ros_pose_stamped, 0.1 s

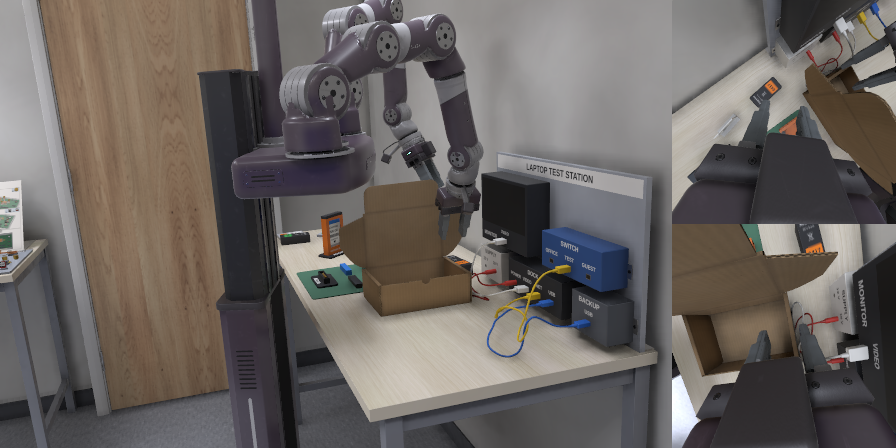R 328 174 167, -12 39 -91, 95 31 0, 43. L 296 352 255, 42 -21 -88, -42 -91 1, 40. Base. Camera 219 -1294 540, -12 97 -22, 99 11 -7
right_pose: {position: {x: 0.3279, y: 0.1740, z: 0.1665}, orientation: {x: -0.574, y: -0.792, z: -0.124, w: 0.168}}
right_gripper: {position: 0.0427}
left_pose: {position: {x: 0.2963, y: 0.3517, z: 0.2551}, orientation: {x: 0.948, y: -0.209, z: 0.233, w: 0.058}}
left_gripper: {position: 0.0400}
base: {forward: 0.0000, left: 0.0000, turn_left: 0.000}

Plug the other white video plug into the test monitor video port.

right_pose: {position: {x: 0.3322, y: 0.1430, z: 0.1947}, orientation: {x: -0.644, y: -0.735, z: -0.138, w: 0.160}}
right_gripper: {position: 0.0457}
left_pose: {position: {x: 0.2964, y: 0.3516, z: 0.2551}, orientation: {x: 0.948, y: -0.209, z: 0.233, w: 0.057}}
base: {forward: -0.0001, left: 0.0000, turn_left: 0.000}
